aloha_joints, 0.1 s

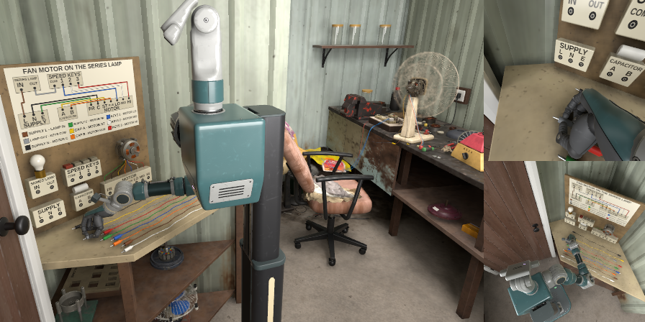R joints -24 32 20 103 25 -44 55, 415 -429 805, 34 28 -90, 64 -77 0, 2, tips 18 34 107, 18 56 108, 6 45 63, -10 43 56, -22 42 51. Torso joints 773. Base. Camera 248 788 1520, -32 -88 -35, -94 34 0
[-0.427, 0.550, 0.340, 1.805, 0.435, -0.774, 0.958, 0.02, 0.018, 0.034, 0.107, 0.018, 0.056, 0.108, 0.006, 0.045, 0.063, -0.010, 0.043, 0.056, -0.022, 0.042, 0.051, 0.773, 0.000, 0.000, 0.000]

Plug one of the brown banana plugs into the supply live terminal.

[-0.445, 0.614, 0.295, 1.803, 0.532, -0.727, 0.886, 0.00, 0.018, 0.039, 0.104, 0.019, 0.052, 0.106, 0.006, 0.045, 0.064, -0.011, 0.043, 0.055, -0.021, 0.042, 0.052, 0.773, 0.000, 0.000, 0.000]
